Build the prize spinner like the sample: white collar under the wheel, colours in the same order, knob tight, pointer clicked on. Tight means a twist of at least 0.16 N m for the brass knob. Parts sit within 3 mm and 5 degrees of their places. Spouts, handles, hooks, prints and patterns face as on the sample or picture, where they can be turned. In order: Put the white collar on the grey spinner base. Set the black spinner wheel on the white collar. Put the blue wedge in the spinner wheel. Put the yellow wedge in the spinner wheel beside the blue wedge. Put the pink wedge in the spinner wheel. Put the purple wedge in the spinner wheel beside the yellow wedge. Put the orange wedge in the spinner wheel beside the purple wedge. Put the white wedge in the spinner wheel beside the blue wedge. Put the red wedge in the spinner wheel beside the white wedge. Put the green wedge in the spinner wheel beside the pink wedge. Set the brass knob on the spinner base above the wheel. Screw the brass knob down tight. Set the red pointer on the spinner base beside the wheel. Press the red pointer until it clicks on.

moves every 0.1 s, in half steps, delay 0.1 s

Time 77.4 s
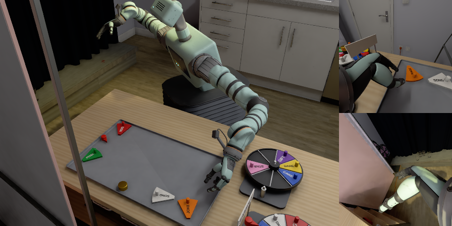C537 R410669658473542413416534543081t513490603i518589604m503590605e458677750 L526705420428568488483500599014t513479604i513443606m506463562e586694513

L465520485497500509500
L478518493498500504500
L489514498
L496506501
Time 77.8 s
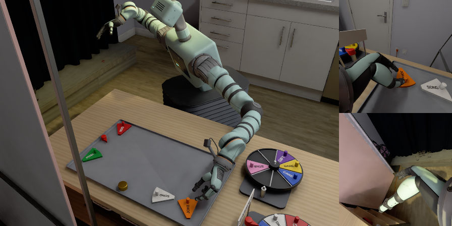C537 R410669658473542413416534543081t513490603i518589604m503590605e457677750 L518709417424563487483500599014t513479604i513443606m506463562e582696511

hold
hold
L502496503
L501498502
L494504502
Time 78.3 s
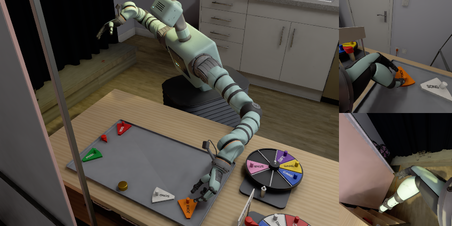C537 R410669658473542413416534543081t513490603i518589604m503590605e458677750 L518711417424563487483500599014t513479604i513443606m506463562e582697511

L487508502
L484512501
L484514501t500497500i500504500
L487510502t500495500i500506500
